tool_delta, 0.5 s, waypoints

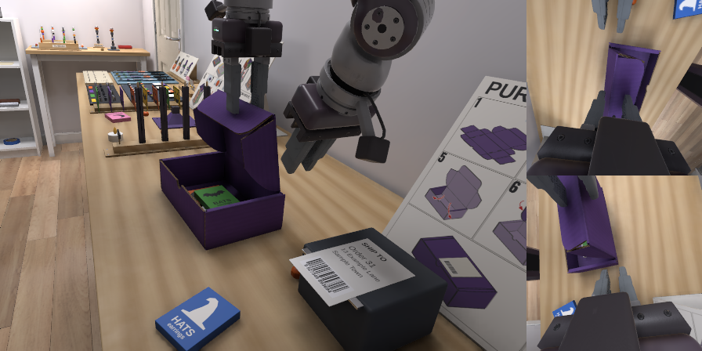R 62 180 470, -27 85 46, 87 1 49, 20. L -21 125 564, 1 100 2, -88 2 -48, 33. Base. Camera 318, 3 40 91, 100 -6 0

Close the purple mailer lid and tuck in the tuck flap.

R495524582508496505480 L500543527514500500503 B500500500
